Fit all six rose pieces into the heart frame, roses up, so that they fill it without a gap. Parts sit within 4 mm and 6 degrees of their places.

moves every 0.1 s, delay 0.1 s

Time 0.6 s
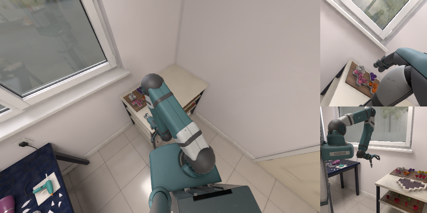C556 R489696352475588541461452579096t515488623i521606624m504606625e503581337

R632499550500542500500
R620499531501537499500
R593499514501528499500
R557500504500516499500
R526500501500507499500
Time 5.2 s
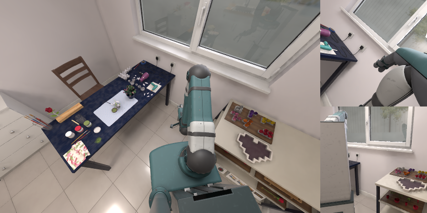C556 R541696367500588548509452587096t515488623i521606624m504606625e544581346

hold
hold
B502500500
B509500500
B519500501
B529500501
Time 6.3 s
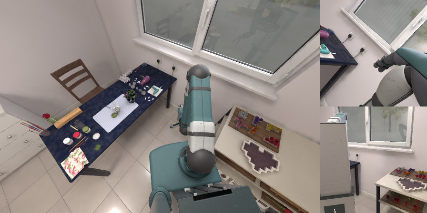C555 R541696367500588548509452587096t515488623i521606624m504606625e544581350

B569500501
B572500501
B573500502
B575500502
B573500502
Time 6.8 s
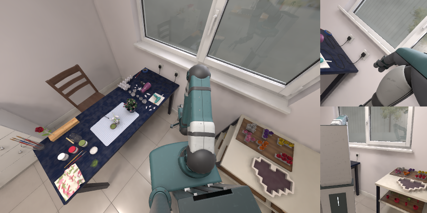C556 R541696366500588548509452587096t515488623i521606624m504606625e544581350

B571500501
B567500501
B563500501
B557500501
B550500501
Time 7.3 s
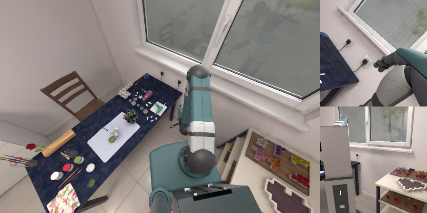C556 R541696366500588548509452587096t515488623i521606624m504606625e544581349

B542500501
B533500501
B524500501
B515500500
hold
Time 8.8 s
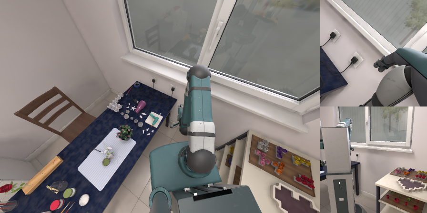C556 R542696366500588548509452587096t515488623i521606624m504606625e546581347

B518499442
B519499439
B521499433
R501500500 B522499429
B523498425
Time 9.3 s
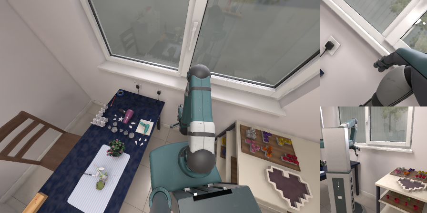C556 R542696367500588548509452587096t515488623i521606624m504606625e547581347

B524498422
B524498420
B525498417
B526498415
B527498414
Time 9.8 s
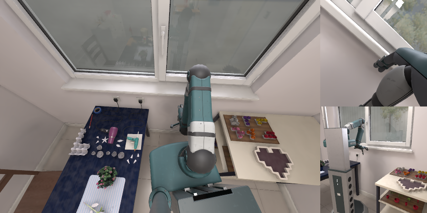C556 R542696366500588548509452587096t515488623i521606624m504606625e547581347

B528498411
B528498410
R501500500 B528497408
B528497408
B528497409
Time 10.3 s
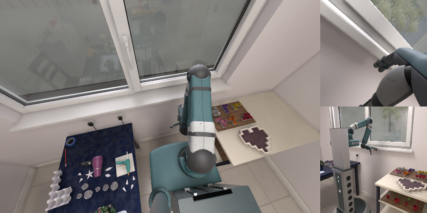C556 R542696366500588548509452587096t515488623i521606624m504606625e548581347

B528497412
B528497411
B527497412
B526497414
B526497416
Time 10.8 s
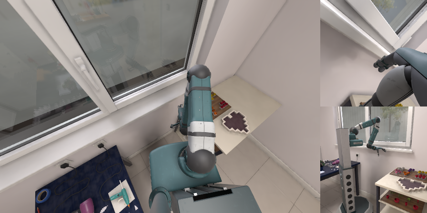C556 R542696366500588548509452587096t515488623i521606624m504606625e547581347

B526497417
B525498420
B524498424
B523498426
B522498428
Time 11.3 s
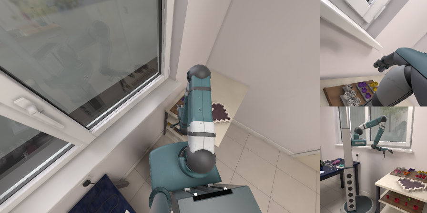C556 R542696366500588548509452587096t515488623i521606624m504606625e547581347

B520498432
B519498437
B518498441
B517498446
R500500500 B515498451
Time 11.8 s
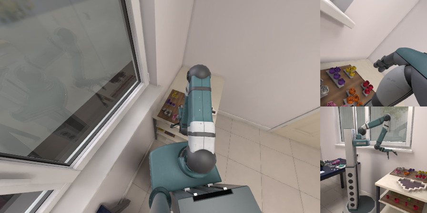C556 R542696366500588548509452587096t515488623i521606624m504606625e546581347

B513498456
B511499461
B510499466
R500500500 B508499471
B507499477
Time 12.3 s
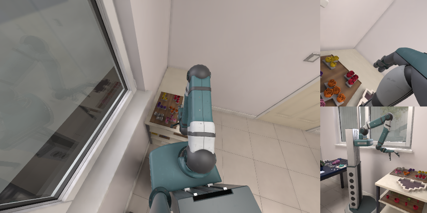C556 R542696366500588548509452587096t515488623i521606624m504606625e544581346

B505499483
R499500499 B503499488
hold
hold
hold
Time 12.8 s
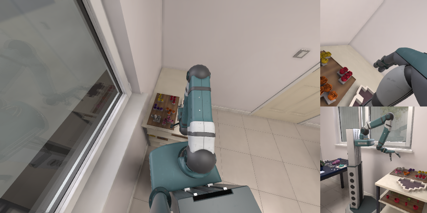C556 R541696366500588548509452587096t515488623i521606624m504606625e544581346

hold
hold
hold
B500500500
Ri499500500m500495500
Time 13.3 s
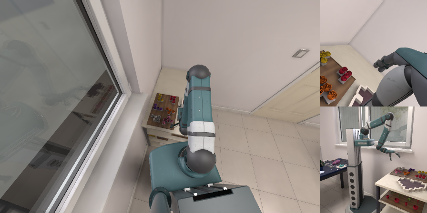C556 R541696366500588548509452587096t515488623i521606624m504606625e544581346

Ri497500500m500471496
Ri496500500m501446477
Ri495500500m502447460
Rm501468455
hold
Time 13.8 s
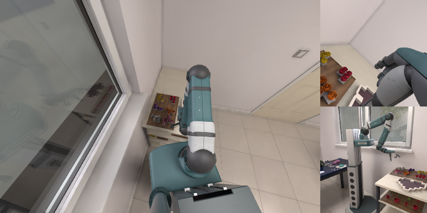C556 R541696366500588548509452587074t515488623i516605624m505549595e544581346

hold
Rm500499496
hold
Rt500501501i500498501
R499502502498501503500t500512501i500483499
R498505505494503508500
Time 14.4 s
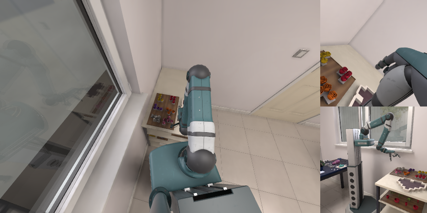C556 R541697366500588548509452587070t515488623i515604624m506543574e544581346

R495509510487508517500t500512501i500487495
R492511514480514525500t500508499i501487483
R491509516476520530500t500504498i501489485
R490503514473524530500t500506493i501490489
R491495510472527528500t500511485i500498497
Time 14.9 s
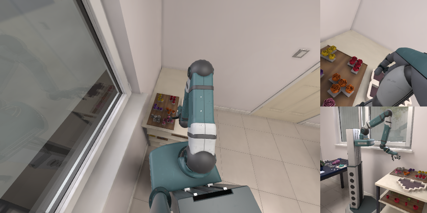C556 R537701372473593524542489590041t515504624i516577609m506543574e542567339

R493487506471530525500t500511484i500497500
R495479502471532521500t500510488i500498500
R496472498471534517500t500500502i501496499
R497465494471536513500t500507501i502490497m501500498
R497460489471536509500t500502498i500500499m501500500
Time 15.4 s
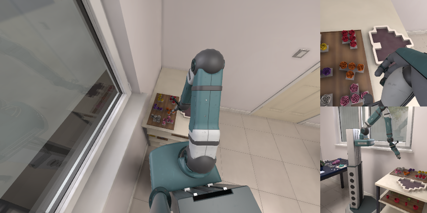C556 R532692373444583505575548545026t516516611i517572607m506543574e540550324

R499463488476530505500t500509494i500496499m500500498
R500471490483521502500t500498497i499505502m500500501
R500484493490512501500t500498499i499503501
R500494497495504500500t501498500i499504501
hold
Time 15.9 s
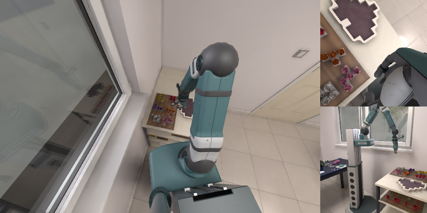C556 R531677368440580504580560496022t516520607i517572607m506543574e539544315

hold
hold
R500502500
R500506500e500506500
R500511500e500511499
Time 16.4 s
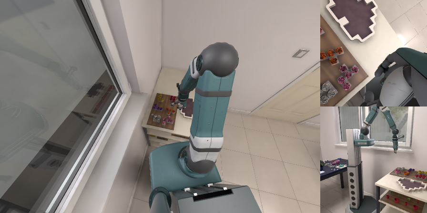C556 R531678368440580503580560496022t517521606i517573607m506543574e539545316

R500516500e500517499
R500521500e500521501
R500527500e500524503
R500528500e500525504
R500524500e500523502
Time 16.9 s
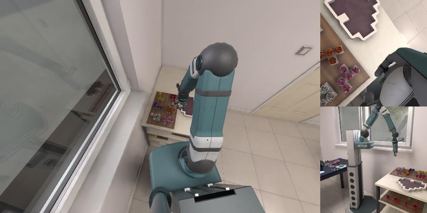C556 R531679368440580503580560496022t517521606i517573607m506543574e539546317

R500522500e500522500
R500521500e500522499
R500522500e500522500
R500521500e500521499
R500521500e500522500
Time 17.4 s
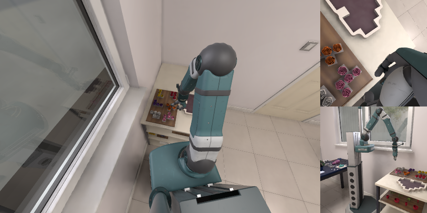C556 R531679368440580503580560496022t517521606i517573607m506543574e539546317

R500522500e500522500
R500521500e500522500
R500521500e500521499
R500521500e500521499
R500523500e500523501
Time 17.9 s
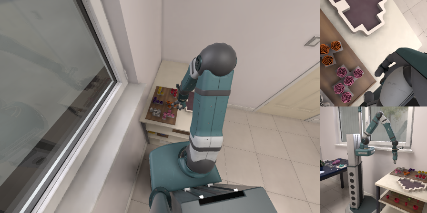C556 R531679368440580503580560496022t517521606i517573607m506543574e539546317

R500522500e500522500
R500522500e500522500
R500521500e500521499
R500521500e500522500
R500519500e500520498
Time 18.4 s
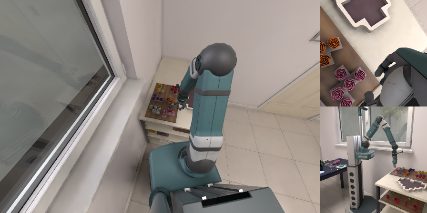C556 R531679368440580503580560496022t517521606i517573607m506543574e539546317

R500515500e500518495
R500509500e500512496
hold
hold
R501501500
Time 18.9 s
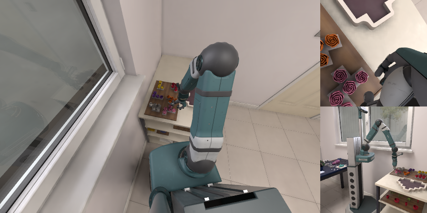C556 R531677368440580503580560496022t517521606i517573607m506543574e539544315

hold
hold
R499506501
R499511502
R499514503500501500500
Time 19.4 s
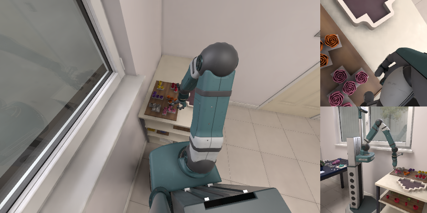C556 R531679368440580503580560496022t517521606i517573607m506543574e539545318

R499514504
R499515503
R499516503
R499518502
R500518501
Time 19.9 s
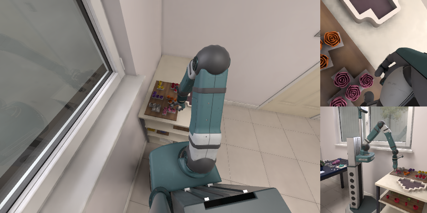C556 R530686370440580503580560495022t517521606i517573607m506543574e539550324

R500517500
R500516499t501505500i501495500
R499511500
R499506500
Rt500502500i500495500
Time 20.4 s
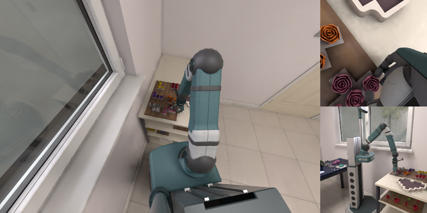C556 R530694370440580503580560496016t517525606i517568607m506543574e539555328

R500502499
R500502500t500502500i500496500
R500502500t500499500i500500501
Rt500503499i500497499m500500499
Rt500507497i501494497m500500497
hold
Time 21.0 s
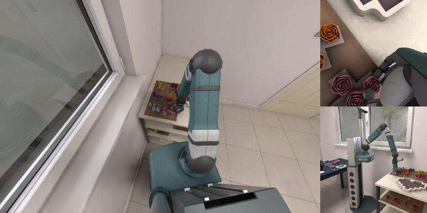C556 R530694370440580504580560496013t517525607i518565608m506543573e539555329

Rt500507497i501493497m500500497
Rt500508497m500500497
Ri502492496m500500497
Rm500500497
R500498500
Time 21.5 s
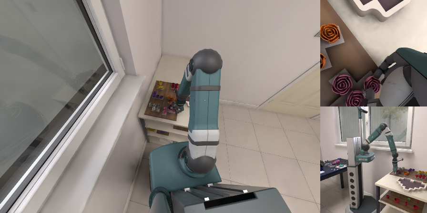C556 R530694370440580504580560496013t517526607i518565608m506543569e539555329

R500492500m500500497
R500483500
R500476500t501508496m500500497
R502472501500502500500
R507472504499505500500
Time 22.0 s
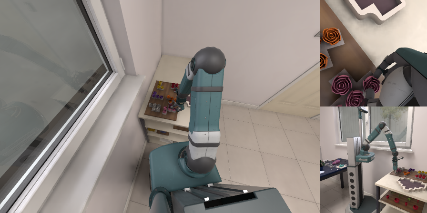C556 R530687370440580504580560495013t518526607i518565608m507543565e539549322

R522476512499514500500i501491496m500501499
R538482521499525500500
R554490529499535500500
R565497534499542500500
R571503534499546500500
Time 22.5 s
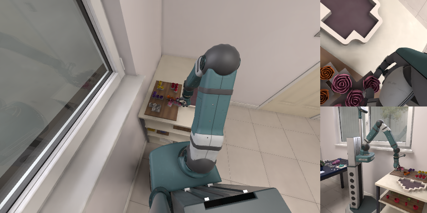C556 R548677380446580526571560464013t518527607i518565608m506544563e548549321

R572508533500547500500
R571511531500547499500
R571512530500547499500
R567512526499544499500
R558512522499538499500
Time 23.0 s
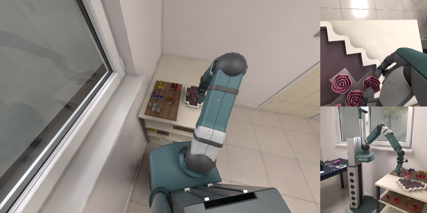C556 R586682397482581556523559422013t518527607i518565608m506544563e564562331

R540510515500527499500
R522507508501515499500
R508503503501506499500
R502500501
hold
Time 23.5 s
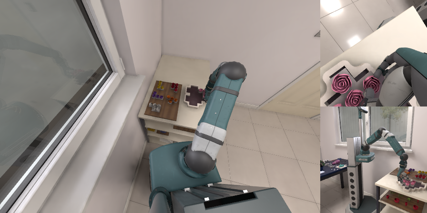C556 R601685403502581558496558419013t518527607i518565608m506544563e569569334

hold
R500502499502500499500
R501504499504500498500
R501507499504500498500
R500509499
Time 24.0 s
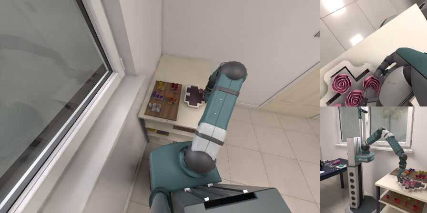C556 R602687403503579561497562421013t518527607i518565608m506544563e569569333

R500510500
R500510500
R500509500
R500508500
R500506500
